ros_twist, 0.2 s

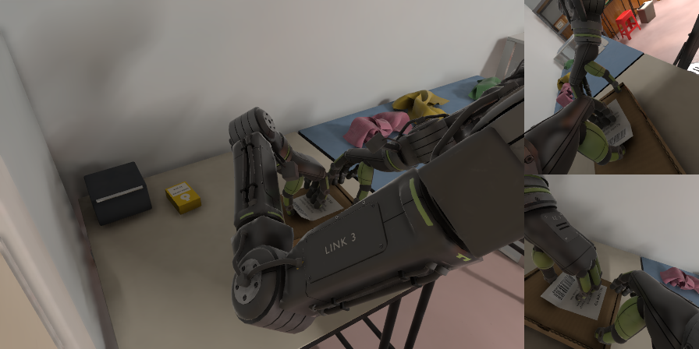R 428 60 79, 12 36 -93, 99 -14 7, 75, tips 15 2 124, 21 92 125, 4 92 125, -13 93 121, -27 92 108. L 439 149 77, 1 1 -100, 10 100 1, 43, tips 15 -15 125, 21 -72 125, 4 -74 125, -13 -73 122, -28 -75 109. Base. Camera -68 534 616, 71 -40 -59, -51 -86 -3

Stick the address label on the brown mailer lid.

right_twist: {linear: {x: 0.001, y: -0.004, z: 0.000}, angular: {x: 0.00, y: 0.00, z: 0.00}}
right_gripper: {position: 0.077}
right_thumb: {thumb_x: 0.000, thumb_y: 0.000, thumb_z: 0.000}
right_index: {index_x: 0.000, index_y: 0.000, index_z: 0.000}
right_middle: {middle_x: 0.000, middle_y: 0.000, middle_z: 0.000}
right_ring: {ring_x: 0.000, ring_y: 0.000, ring_z: 0.000}
right_little: {little_x: 0.000, little_y: 0.000, little_z: 0.000}
left_twist: {linear: {x: 0.010, y: 0.062, z: 0.001}, angular: {x: 0.00, y: 0.00, z: 0.00}}
left_gripper: {position: 0.033}
left_thumb: {thumb_x: 0.002, thumb_y: -0.002, thumb_z: -0.004}
left_index: {index_x: 0.000, index_y: 0.016, index_z: -0.002}
left_middle: {middle_x: 0.000, middle_y: 0.011, middle_z: -0.002}
left_ring: {ring_x: 0.000, ring_y: 0.026, ring_z: 0.000}
left_little: {little_x: 0.000, little_y: 0.026, little_z: 0.000}
cmd_vel: {linear: {x: 0.000, y: 0.000}, angular: {z: -0.01}}
